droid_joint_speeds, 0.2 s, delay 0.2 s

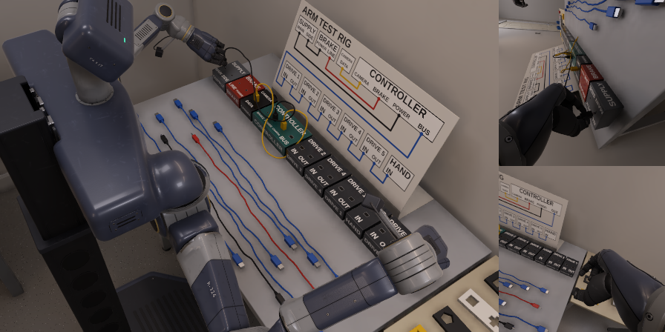R joints 92 82 -46 80 100 -98 -4, 386 -490 313, 1 34 -94, 100 1 1, 15, tips 15 26 125, 15 68 125, 7 43 74, -10 40 66, -21 39 59. L joints 73 57 -56 58 101 -79 -137, 550 459 80, 74 -2 -67, 0 100 -3, 1, tips 16 -35 124, 16 -58 125, 7 -45 63, -11 -43 55, -22 -42 50. Torso joints 536. Base. Camera -115 -774 1117, 35 57 -74, 85 -53 0

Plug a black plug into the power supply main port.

[0.00, 0.00, 0.00, 0.00, 0.00, 0.00, 0.00, 0.84, 0.000, 0.000, 0.000, 0.000, 0.000, 0.000, 0.000, 0.000, 0.000, 0.000, 0.000, 0.000, 0.000, 0.000, 0.000, -0.01, -0.03, 0.00, 0.00, 0.00, 0.02, -0.02, 1.00, 0.000, 0.000, 0.000, 0.000, 0.000, 0.000, 0.000, 0.000, 0.000, 0.000, 0.000, 0.000, 0.000, 0.000, 0.000, 0.000, 0.000, 0.000, 0.00]
